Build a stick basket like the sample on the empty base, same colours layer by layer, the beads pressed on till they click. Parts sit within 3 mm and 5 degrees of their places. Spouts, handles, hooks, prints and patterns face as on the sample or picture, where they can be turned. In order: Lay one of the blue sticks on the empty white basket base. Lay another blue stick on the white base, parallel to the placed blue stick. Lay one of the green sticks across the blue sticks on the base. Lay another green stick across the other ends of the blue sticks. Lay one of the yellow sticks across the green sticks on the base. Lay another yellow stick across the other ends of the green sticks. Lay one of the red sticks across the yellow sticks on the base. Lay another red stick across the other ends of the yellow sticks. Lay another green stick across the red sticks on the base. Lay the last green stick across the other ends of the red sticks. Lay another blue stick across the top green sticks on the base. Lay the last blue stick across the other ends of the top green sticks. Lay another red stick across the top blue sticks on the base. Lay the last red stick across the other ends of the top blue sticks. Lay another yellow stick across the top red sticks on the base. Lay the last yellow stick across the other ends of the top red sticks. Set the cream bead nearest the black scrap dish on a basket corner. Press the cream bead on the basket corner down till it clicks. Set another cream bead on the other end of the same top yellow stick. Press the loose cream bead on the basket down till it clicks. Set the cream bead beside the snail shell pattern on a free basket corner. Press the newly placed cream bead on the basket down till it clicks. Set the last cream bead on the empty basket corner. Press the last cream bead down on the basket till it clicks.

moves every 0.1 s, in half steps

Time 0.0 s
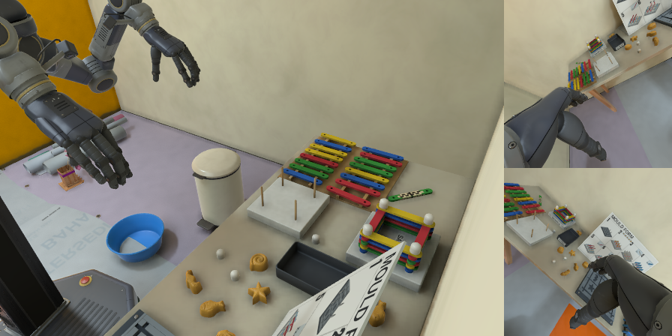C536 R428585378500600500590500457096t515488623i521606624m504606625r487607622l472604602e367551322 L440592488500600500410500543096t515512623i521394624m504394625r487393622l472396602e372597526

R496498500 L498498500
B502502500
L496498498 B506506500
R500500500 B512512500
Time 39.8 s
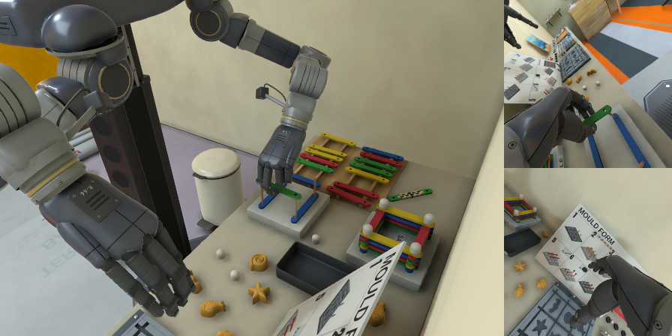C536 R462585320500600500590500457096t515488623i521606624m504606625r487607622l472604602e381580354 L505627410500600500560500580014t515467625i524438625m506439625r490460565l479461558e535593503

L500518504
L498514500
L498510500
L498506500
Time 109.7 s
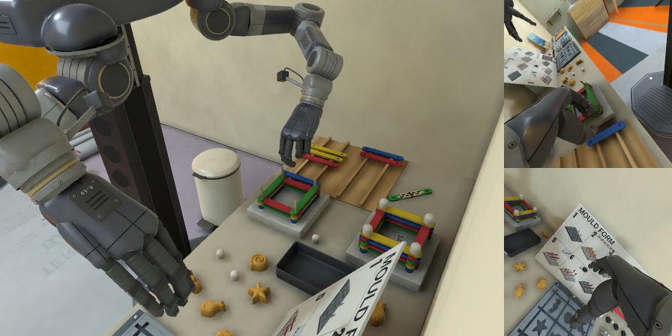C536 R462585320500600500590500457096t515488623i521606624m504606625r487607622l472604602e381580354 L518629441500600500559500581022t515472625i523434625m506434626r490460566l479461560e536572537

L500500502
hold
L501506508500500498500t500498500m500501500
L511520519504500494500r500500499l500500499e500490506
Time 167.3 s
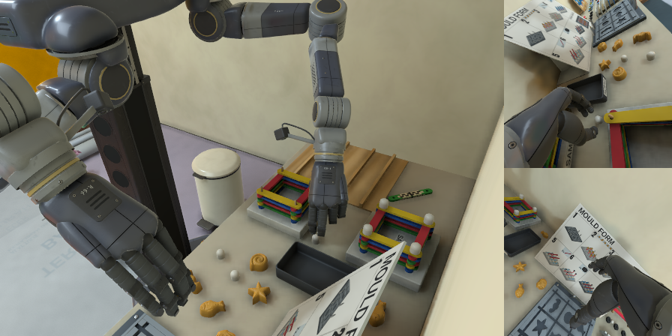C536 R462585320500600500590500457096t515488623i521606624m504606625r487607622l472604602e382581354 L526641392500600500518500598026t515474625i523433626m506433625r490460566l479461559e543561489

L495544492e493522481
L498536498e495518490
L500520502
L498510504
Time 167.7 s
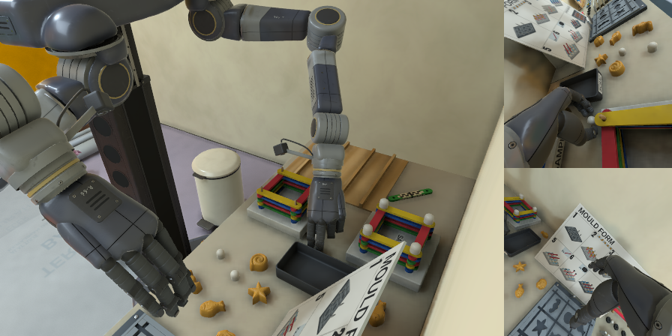C536 R462585320500600500590500457096t515488623i521606624m504606625r487607622l472604602e382581354 L526649391500600500518500598026t515474625i523433626m506433625r490460566l479461559e542566486

hold
hold
L500498502
Lt500494500i500506500m500504500
Lm500505500
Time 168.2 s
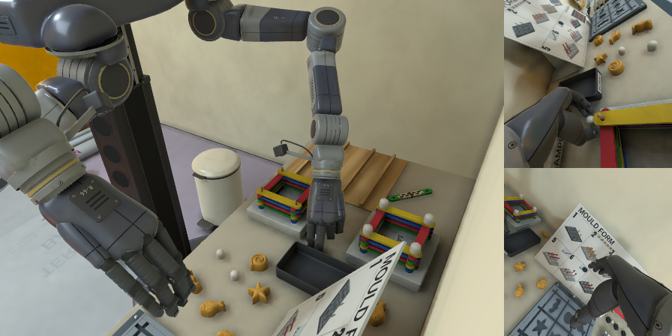C536 R462585320500600500590500457096t515488623i521606624m504606625r487607622l472604602e382581354 L526650391500600500519500598024t515473625i523434626m506434625r490460566l479461559e542566486

Lt500494500i500507500m500505500
Lt500494500i500507500m500505500
Lt500495500i500507500m500505500
Lt500500499i500502499m500505499
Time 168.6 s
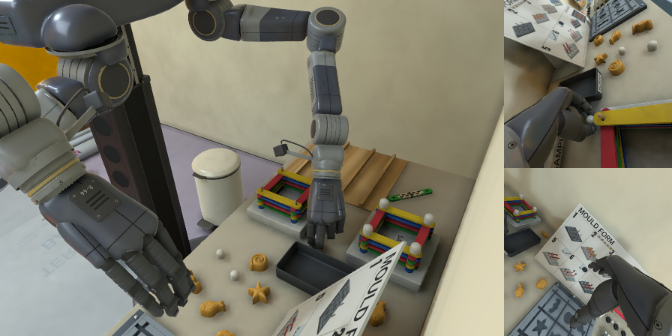C536 R462585320500600500590500457096t515488623i521606624m504606625r487607622l472604602e382581354 L526649391500600500518500598011t515467625i524441627m506440626r490460566l479461559e542566486

Lm500506500
Lt501495499i500505499m500501500
L498496502r500500499l500500499
L498478502m500498499
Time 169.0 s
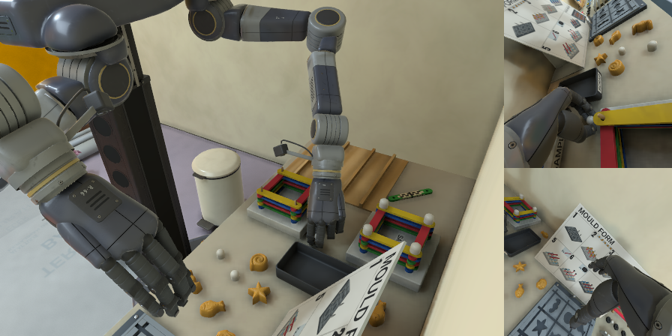C536 R462585320500600500590500457096t515488623i521606624m504606625r487607622l472604602e382581354 L526649391500600500518500598010t515468625i524443626m506443626r490460566l479461559e542566486

L500454502m500500499
L500430502e505458508
L498412502e505446508
L498404504e503444514
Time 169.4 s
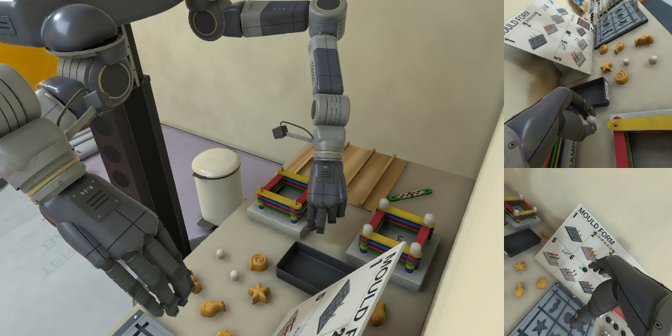C536 R462585320500600500590500457096t515488623i521606624m504606625r487607622l472604602e382580354 L526635391500600500518500598010t514467625i525443627m506441625r490460565l478461558e543557488

L495406512e501446516
L485428537
L477454566
L469478586
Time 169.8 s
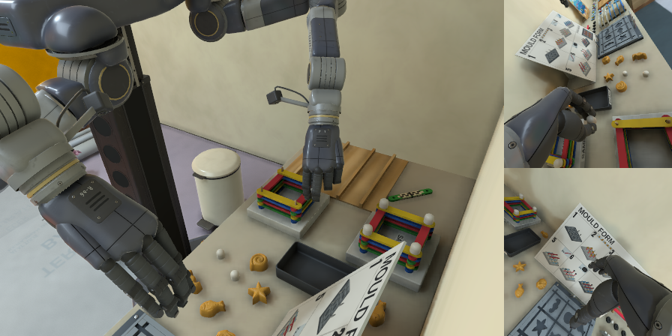C536 R462585320500600500590500457096t515488623i521606624m504606625r487607622l472604602e382581354 L523620398500600500518500598010t514467625i525443627m506441625r490460565l478461558e544546497

L467492592e497466570
L465500592e493466570
L465500592e488472571
L465502592e484474571
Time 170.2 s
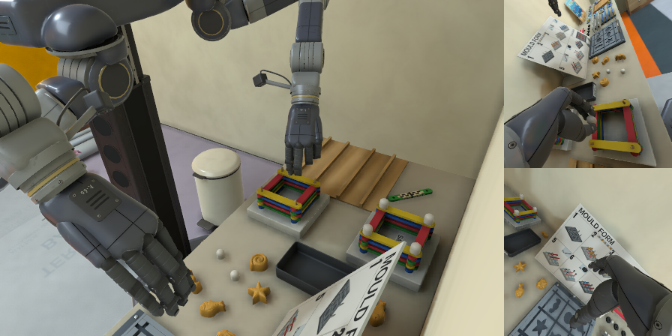C536 R462585320500600500590500457096t515488623i521606624m504606625r487607622l472604602e382581354 L517619416500600500518500598010t514467625i525443627m506441625r490460565l478461558e542538513

L467506586e481476563
L477514562e487492541
L485520537
L493516517
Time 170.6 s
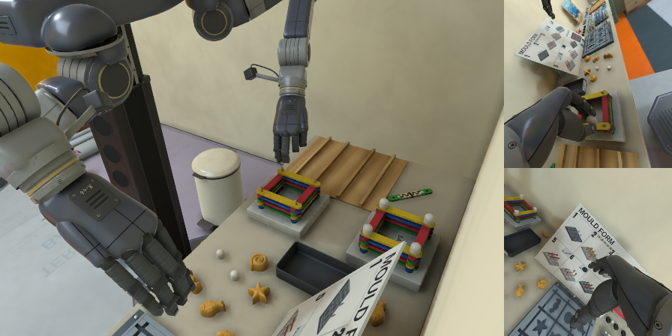C536 R462585320500600500590500457096t515488623i521606624m504606625r487607622l472604602e382581354 L511622432500600500518500598010t514467625i525443627m506441625r490460565l478461558e540535524

hold
hold
hold
L498508504
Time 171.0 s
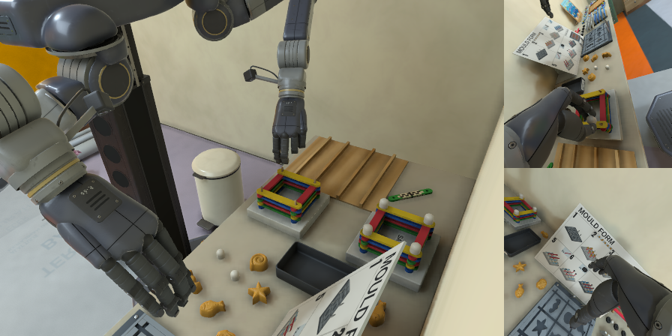C536 R462585320500600500590500457096t515488623i521606624m504606625r487607622l472604602e382581354 L511622433500600500518500598010t514467625i525443627m506441625r490460565l478461558e540536524

L495518508
L493520509
L493518508
L498514504
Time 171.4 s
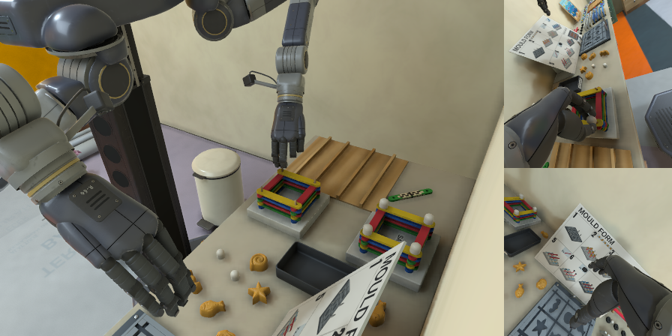C536 R462585320500600500590500457096t515488623i521606624m504606625r487607622l472604602e382581354 L510627434500600500518500598010t514467625i525443627m506441625r490460565l478461558e540538523

L500508500
L502508500
L500508502
L498510502e502502494
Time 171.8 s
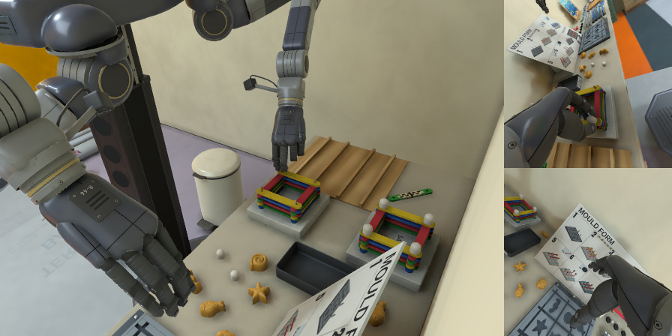C536 R462585320500600500590500457096t515488623i521606624m504606625r487607622l472604602e382581354 L510629434500600500518500598010t514467625i525443627m506441625r490460565l478461558e541540523

L498510502
L500506502
hold
hold
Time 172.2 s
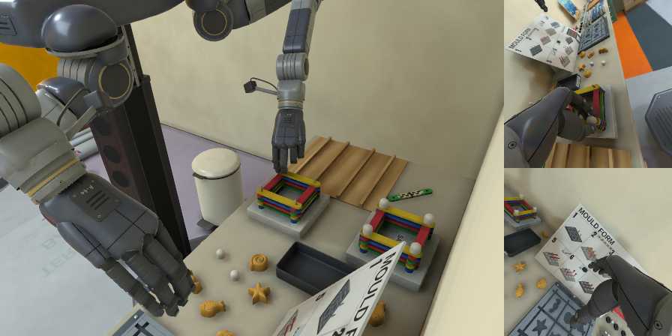C536 R462585320500600500590500457096t515488623i521606624m504606625r487607622l472604602e382581354 L510630434500600500518500598010t514467625i525443627m506441625r490460565l478461558e541540522

Lt501496499i499503499
Lt500499500i500501500
Lt500501500i500499500m500499500
Lt500502500i500498500m500497500
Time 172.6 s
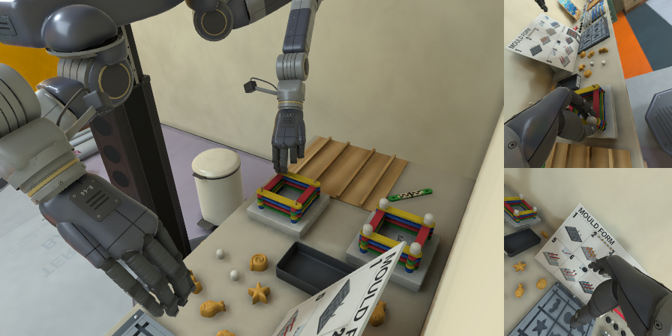C536 R462585320500600500590500457096t515488623i521606624m504606625r487607622l472604602e382581354 L510630434500600500518500598012t514469625i525442627m506441625r490460565l478461558e541540522

Lt500503500i500496500m500496500
Lt500504500i500495500m500495500
Lt501505499i499491499m500494500r500500501l500500501
Lt501503499i499494499m500496500
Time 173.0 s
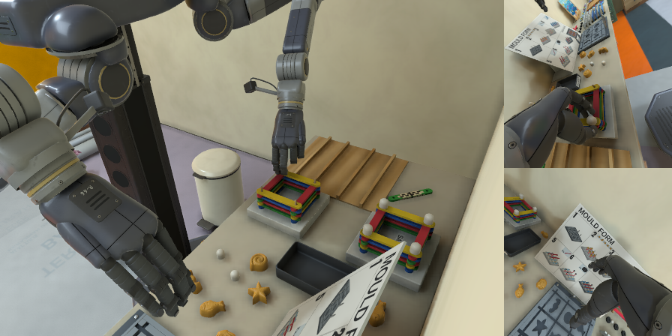C536 R462585320500600500590500457096t515488623i521606624m504606625r487607622l472604602e382581354 L510630434500600500518500598023t515473625i524435626m506434625r490460565l478461559e541540522

hold
Lt500499500
L498496502t500499500l501500500
L498484502
L498472502i500501500
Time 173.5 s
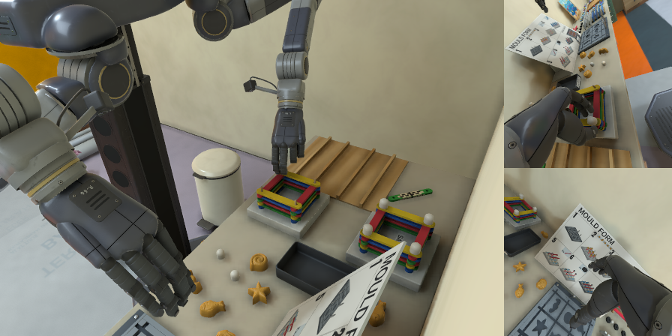C536 R462585320500600500590500457096t515488623i521606624m504606625r487607622l472604602e382581354 L510629434500600500518500598024t515473624i524433626m506433625r490460566l479461559e541539522

L497468492
L495474482
L496492478
L495510482
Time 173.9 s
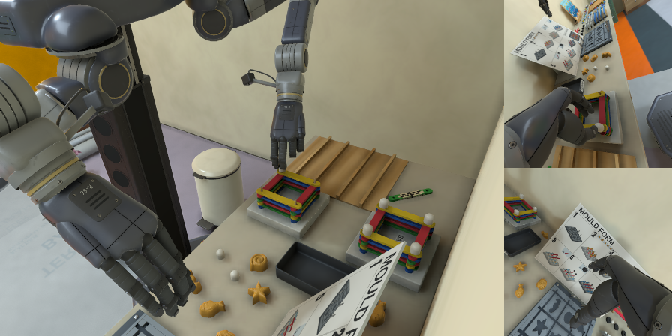C536 R462585320500600500590500457096t515488623i521606624m504606625r487607622l472604602e382581354 L510624430500600500518500598024t515473624i524434626m506433625r490460566l479461559e541537520

L497516490e508508481
L498514498
L500516504
L500522504
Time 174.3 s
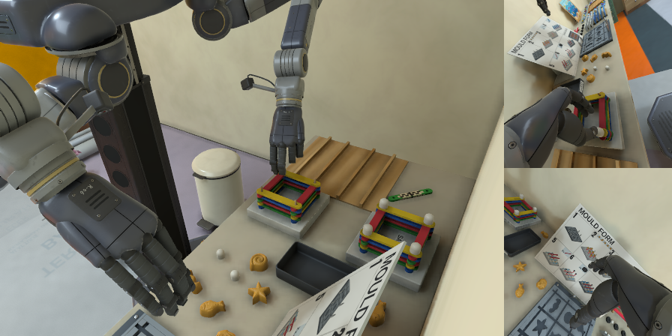C536 R462585320500600500590500457096t515488623i521606624m504606625r487607622l472604602e382581354 L509626428500600500518500598025t514474624i524434626m506433625r490460566l479461559e542538517

L502526502
L504530504t502497500
L504532504
hold
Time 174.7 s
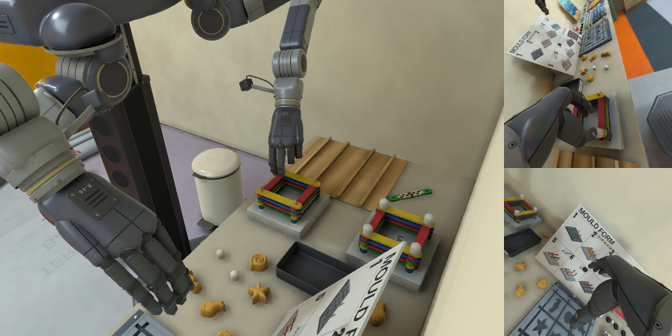C536 R462585320500600500590500457096t515488623i521606624m504606625r487607622l472604602e382581354 L509626428501600501519499598026t513475624i524434626m506433625r490460566l479461559e542538516

Lt504495501
hold
L506526506t505494501
L506510506
